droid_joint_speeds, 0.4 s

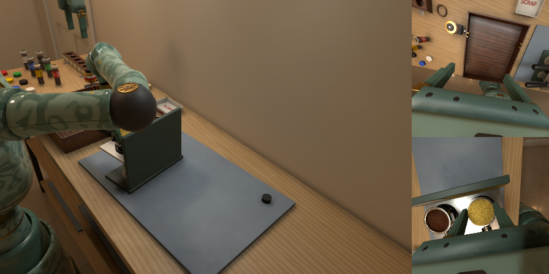R joints 110 50 -96 131 -138 132 111, 387 -245 177, 7 -31 -95, -98 -19 -1, 56. L joints 142 44 -111 98 161 -118 91, 465 235 337, -1 1 -100, 0 -100 -1, 110. Torso joints 285. Base. Camera 44 -960 694, 55 61 -56, 76 -65 4

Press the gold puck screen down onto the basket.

[-0.01, 0.01, 0.01, 0.01, -0.01, 0.00, 0.02, 0.40, 0.00, 0.00, 0.00, 0.00, 0.00, 0.00, 0.00, 0.00, 0.000, 0.000, 0.000, 0.000]
